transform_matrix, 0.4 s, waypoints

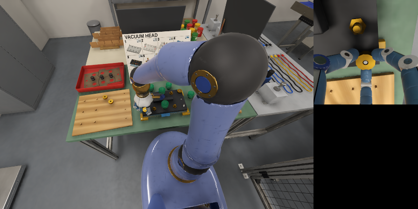R 349 154 62, 1 0 -100, -80 60 -1, 24, tips 0 -20 147, 16 9 147, -17 11 146. Base. Head -9 57. Camera 9 141 635, 53 -8 -84, -15 -99 0
matrix: -0.601 -0.799 0.008 0.349 -0.799 0.601 -0.002 0.154 -0.004 -0.008 -1.000 0.062; gripper: 0.024; thumb: 0.000 -0.020 0.147; index: 0.016 0.009 0.147; middle: -0.017 0.011 0.146
base: 0.000 0.000 0.000
head: -0.150 1.001

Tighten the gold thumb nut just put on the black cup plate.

matrix: -0.999 0.043 0.009 0.349 0.043 0.999 0.000 0.153 -0.009 0.000 -1.000 0.062; gripper: 0.009; thumb: 0.000 -0.008 0.141; index: 0.000 0.000 0.138; middle: -0.003 0.000 0.138
head: -0.149 0.999
